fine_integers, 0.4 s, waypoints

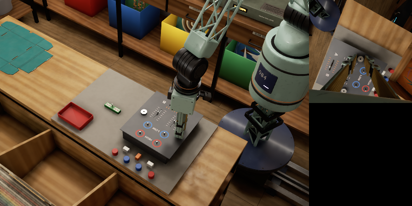R 737 137 102, 0 0 -100, 72 70 0, 33. Base. Camera 1253 761 1154, -35 -56 -75, -87 49 4
73655,13675,10151,-12208,-28891,-3,3309,0,0,0

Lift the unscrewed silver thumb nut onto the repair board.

73652,13679,10169,-16458,-26740,3,16,4,5,2
